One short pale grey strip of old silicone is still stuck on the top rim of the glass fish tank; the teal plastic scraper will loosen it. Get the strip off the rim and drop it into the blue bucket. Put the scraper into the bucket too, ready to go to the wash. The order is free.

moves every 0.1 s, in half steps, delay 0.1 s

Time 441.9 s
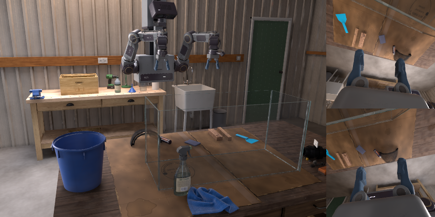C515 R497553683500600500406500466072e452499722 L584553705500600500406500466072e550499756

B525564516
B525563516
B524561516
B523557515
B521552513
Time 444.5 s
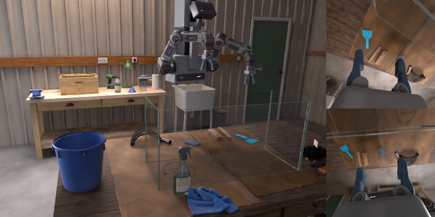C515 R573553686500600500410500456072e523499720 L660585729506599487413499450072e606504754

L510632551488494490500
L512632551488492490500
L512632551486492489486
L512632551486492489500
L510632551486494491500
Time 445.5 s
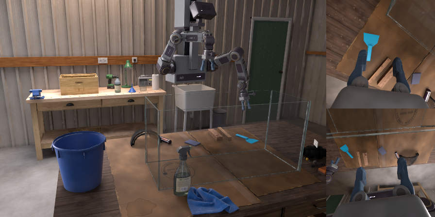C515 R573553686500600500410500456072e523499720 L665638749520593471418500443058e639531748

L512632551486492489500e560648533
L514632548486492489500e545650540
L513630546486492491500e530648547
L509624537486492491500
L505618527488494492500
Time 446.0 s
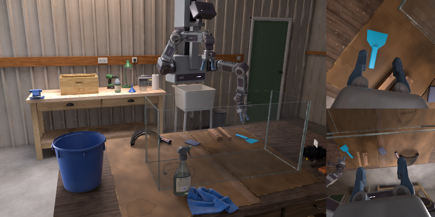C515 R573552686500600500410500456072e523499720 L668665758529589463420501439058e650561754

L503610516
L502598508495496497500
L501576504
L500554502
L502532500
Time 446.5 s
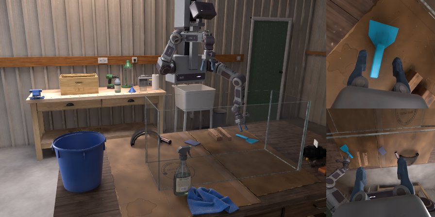C515 R573553686500600500410500456072e523499720 L668685762533585460422500438058e649582762

L502518498
L500510498
hold
hold
hold
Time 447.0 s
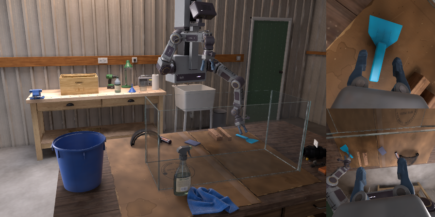C515 R573553686500600500410500456072e523499720 L668691762533585460422500437058e648586764

L500510500
L500520500
L498534502
L496542503
L496542503
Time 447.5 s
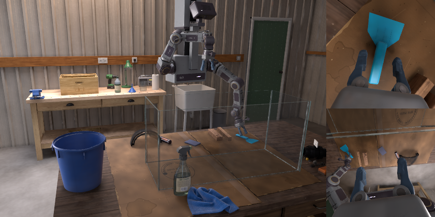C515 R573553686500600500410500456072e523499720 L668695762533585459422500437058e647588765

L496536503
L498524502
hold
hold
L500500500500500500460
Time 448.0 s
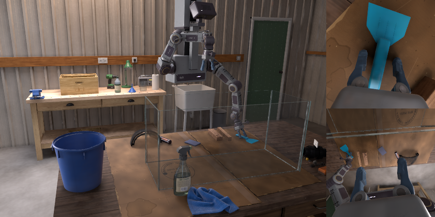C515 R573553686500600500410500456072e523499720 L668700762533585460422500437058e644594769

L500500500500500500460
L500500500500500500460
hold
L500500500500500500460
L500500502500500500460
L500500500500500500462
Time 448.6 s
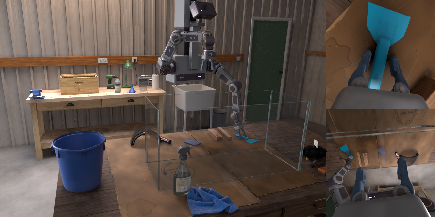C515 R573553686500600500410500456072e523499720 L668700762533585460422500437038e644594769

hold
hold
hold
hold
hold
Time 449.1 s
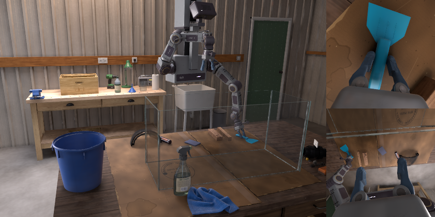C515 R573553686500600500410500456072e523499720 L668700762533585459422500437027e644594769

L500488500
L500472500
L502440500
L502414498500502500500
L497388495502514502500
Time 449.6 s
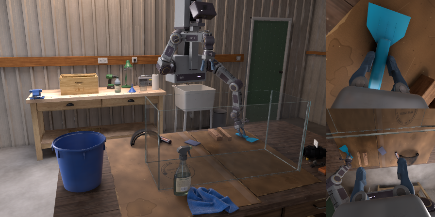C515 R573553686500600500410500456072e523499720 L668698762533585460422500437027e646591767

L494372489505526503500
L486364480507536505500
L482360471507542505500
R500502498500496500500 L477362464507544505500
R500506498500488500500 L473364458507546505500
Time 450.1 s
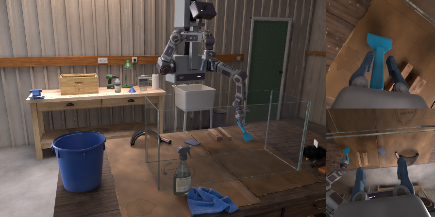C515 R573553686500600500410500456072e523499720 L666672760524588459413501451028e648571755

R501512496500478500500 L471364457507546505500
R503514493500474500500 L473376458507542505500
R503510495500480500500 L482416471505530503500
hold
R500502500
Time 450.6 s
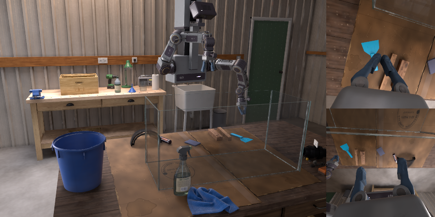C515 R573554685500600500416500445072e523499719 L660646753510591459403500477000e642550746

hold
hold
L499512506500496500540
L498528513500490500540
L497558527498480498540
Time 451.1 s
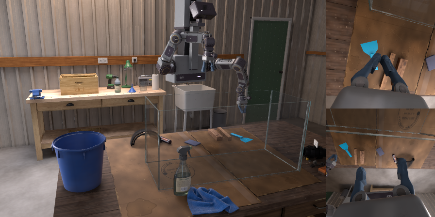C515 R573555685500600500417500444072e523499719 L660645752508591459402500480000e642548746

L495586538496472499540
L496610550495464497540
L495624556495458497535
L495630558495456497500
L495630556495456497500
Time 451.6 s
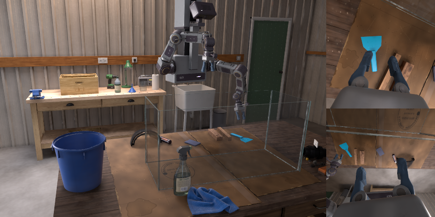C515 R573555685500600500417500444072e523499719 L659662759517590459408500462041e647564751

L496624542495460497500
L497612527497466496500
L499586515497476496500
L502558508500486498500
L501534504
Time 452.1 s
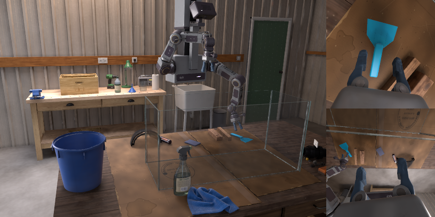C515 R573555685500600500417500444072e523499719 L659687767528588462420500440058e648583761

L500518500
L500510500
hold
hold
hold
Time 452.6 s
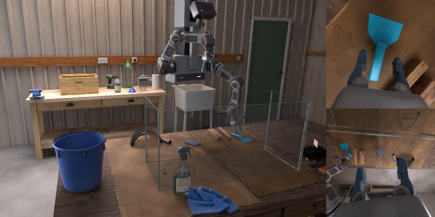C515 R573555685500600500417500444072e523499719 L659691767530588463422500438058e647586763

L500510500
L500520500
L498534500
L498540502
L498542502
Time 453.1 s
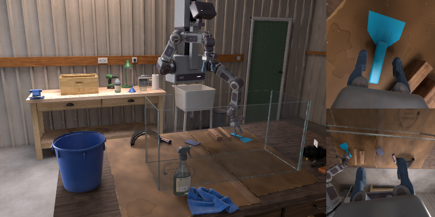C515 R573555685500600500417500444072e523499719 L659695767530588462422500438058e646588764

L498536502
hold
L500512500
L500504502
L500502500500500500460
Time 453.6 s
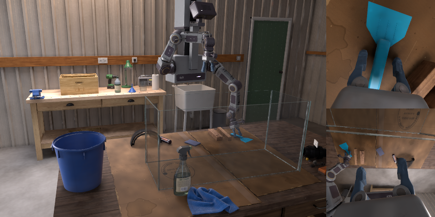C515 R573555685500600500417500444072e523499719 L659700767530588462422500438058e644594767

L500500500500500500460
L500500500500500500460
L500500500500500500460
L500500500500500500460
L500500500500500500466
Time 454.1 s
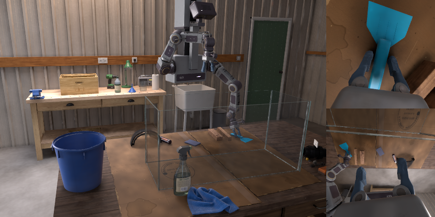C515 R573555685500600500417500444072e523499719 L659700768530588463422500438030e644594767

hold
L500500500
hold
hold
hold
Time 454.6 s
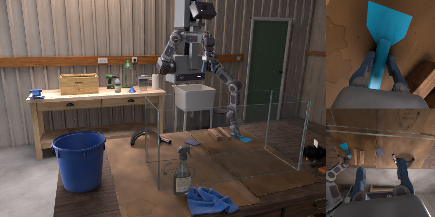C515 R573555685500600500417500444072e523499719 L659701768530588463422500438027e644594767

hold
Le505498507
Le516496521
Le525494534
Le529492541
L500490500
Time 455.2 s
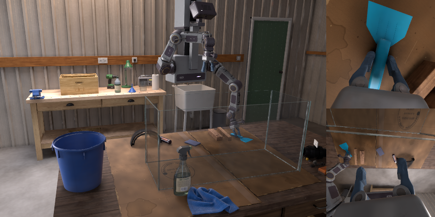C515 R573555685500600500417500444072e523499719 L659700767530588463422500438027e646593770

L500476500
L500448498e532454498
L502418498
L499390496500510502500
L496374491503522504500
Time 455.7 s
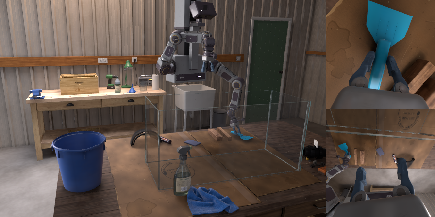C515 R573555685500600500417500444072e523499719 L658696768530588463422500438027e652587772

L490366482505534503500
L486364472507540505500
L480364463509544504500
L477364458509546504500
R500502500500496500500 L477364456509546502500
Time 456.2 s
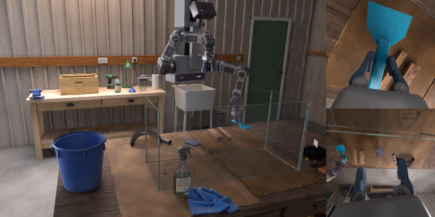C515 R573555685500600500417500444072e523499719 L656667764519590461410500456027e657562764

R502504498500490500500 L475364456511546502500
R501510496500482500500 L475364456511546502500
R501516494500472500500 L475364456511546502500
R502520491500464500500 L477364458511546502500
R504524489500456500500 L477366458510546500500
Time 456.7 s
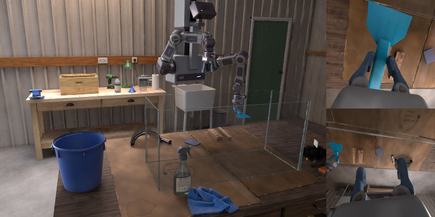C515 R573556685500600500422500437072e522500718 L651640755505593464401500486027e647533755

R504526489500452500500 L477366458512546500500
R504526489500450500500 L475366458512546498500
R502526489500450500500 L475364458512544498500e370396534
R504526489500450498500 L475364458512544498500
R504528489500450498500 L477364458512546498500
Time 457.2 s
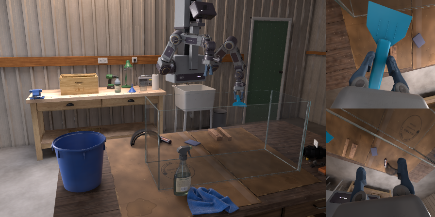C515 R574561683499600500444500417072e523500717 L646616747496595470401500515027e623508756

R504528489500450498464 L477364456512546498500
R504526489500450500500 L474368450511546496500
R502526489500450500500 L468376439511546496500
R502526487500450500500 L459390425511546494500
R504526487500452500500 L452406410509546494500
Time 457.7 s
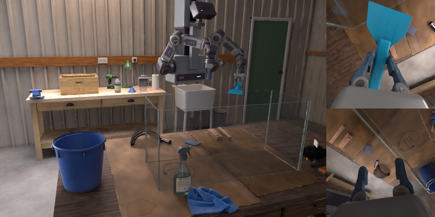C515 R575567680500600500479500402059e523501715 L640587736490598480412500548027e602496765

R504526487500452500500 L445426397509546494500e486500503
R504528489500450500500 L439442386507546493500e504504491
R502528489500450498500 L436454380507546493500
R502526489500450498500 L435460376505546493500
R502524489500454498500 L438466380505544493500
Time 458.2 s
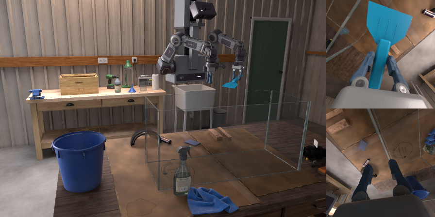C515 R575572678500600500514500401036e525503714 L630572716490599491432500573027e598496765

R504522489500458500500 L441470387503540493500
R502520491500466500500 L452476410501532494500
R503514495500474500500 L464482434499522496500
R502510498500484500500 L480488461500514498500
R500504498 L490494480
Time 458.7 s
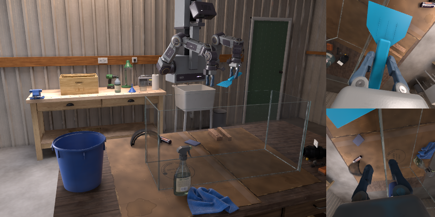C515 R576576676500600500539500408036e526504713 L620566697492600496452500588027e603502756

hold
hold
hold
hold
B500495497
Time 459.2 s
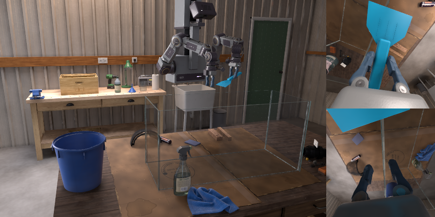C515 R576577676500600500544500410036e526504713 L618565693493600497456500590027e605503755

B499484491
B497469484
B495457478
B494447473
B494441469
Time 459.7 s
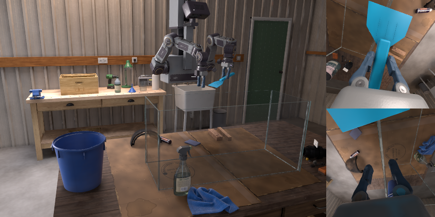C515 R557577670500600500539500408036e513504710 L600565685493600497461500592027e593503748

B494438468
B493439468
B493443470
B494450473
B496460479
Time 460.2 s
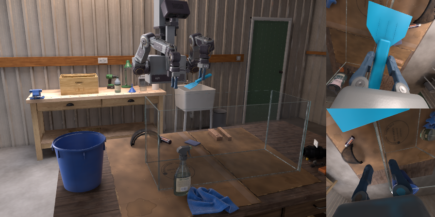C515 R513577659500600500528500404036e474504704 L557565669492600498472500596027e558503733

B498472485
B499486492
hold
hold
hold
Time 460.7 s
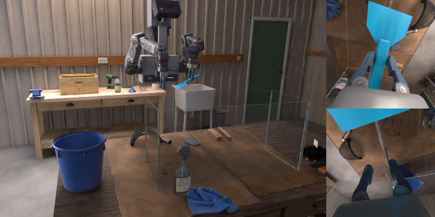C515 R499577657500600500524500403036e458504703 L544565665492600498475500597027e543503728

R500500500
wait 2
R506506499500500500477 L496508499
R514514497 L492520500
R523526493500498500500 L485538497500498500500
R531534492 L479548496
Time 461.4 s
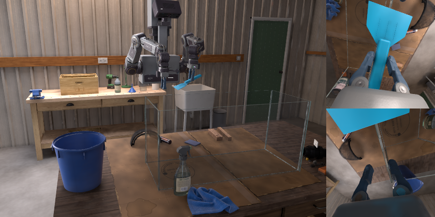C515 R500578656500600500524500403032e459505703 L543566665492600498475500597027e543503728

R531540492 L477548496
R525540493 L479540496
R516536497 L483528495
R508532498 L483520497
R504528499 L483512497
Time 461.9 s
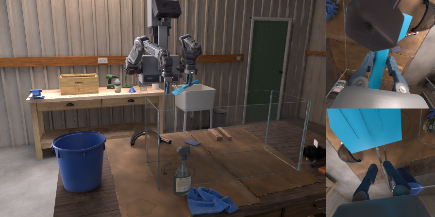C515 R505585655500600501525501403013e464510700 L539575664492600498474500597027e539506725

R502524500 L483506497e498498502
L485502497
R500508500 L487502496
L487502496
L487504496
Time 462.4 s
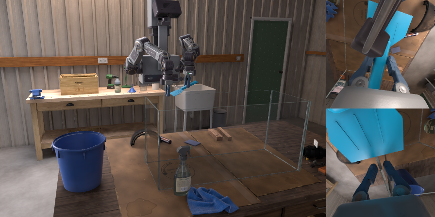C515 R506589655500600500525500403013e465511698 L537576663493600498474500597027e538506725

L487504496
L485504497
hold
L485506497
hold
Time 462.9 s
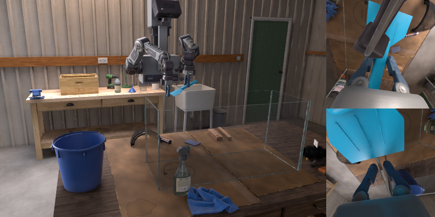C515 R506590655500600500525500403013e465511698 L537575663494600499474500597027e538506725

hold
L483506497
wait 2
L483508497
L481508498
Le504500501
hold
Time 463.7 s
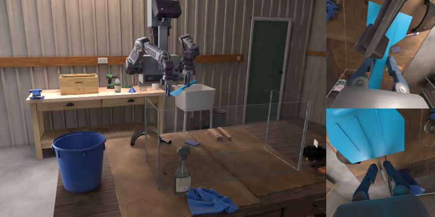C515 R507590655500600500525500403013e465511698 L537575663494600498474500597027e538506725

L493506497
L500500500
hold
L504500501
L513498504
L519494504
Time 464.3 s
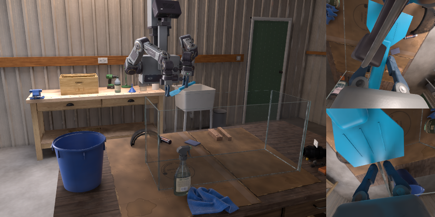C515 R506590655500600500525500403013e465512698 L534576663492600498474500597027e539506725

L522492506
L519490504
L513492504
L509494502
hold
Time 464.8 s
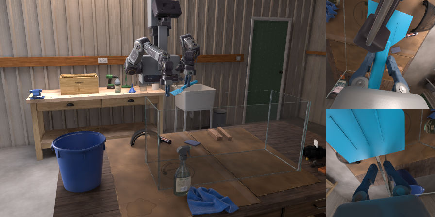C515 R506590655500600500525500403013e465512698 L538575664492600498474500597027e540505726

hold
hold
hold
R502500498
R501500496
R501500494
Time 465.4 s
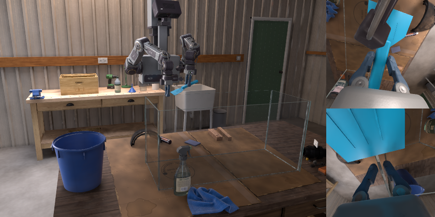C515 R506590655500600500525500403013e465512698 L538574664492600498474500597027e540505727

hold
R501502496
hold
R500500502
R499500506
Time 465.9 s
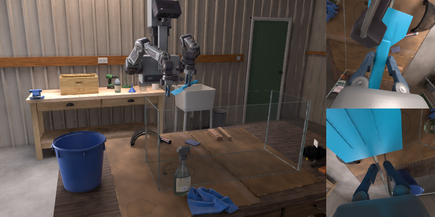C515 R506590654500600500525500403013e465512698 L538574664492600498474500597027e540505726

hold
R499500504
hold
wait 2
R500500500500498500494
hold
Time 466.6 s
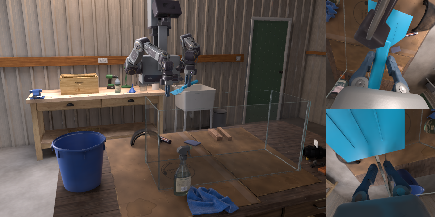C515 R506590655500600500525500403013e465512698 L538574664492600498474500597027e540505726

hold
hold
hold
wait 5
R500498500 L504492501
R500496500 L509484502
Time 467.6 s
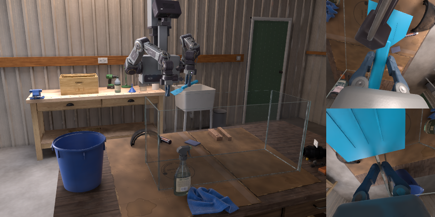C515 R506590655500600500526500403005e465512698 L538574664492600498474500597027e540505726

R500492500 L515472503
R500486500 L519464504
R498474500 L524456506
R498462498 L524454506
R495450497 L522460506
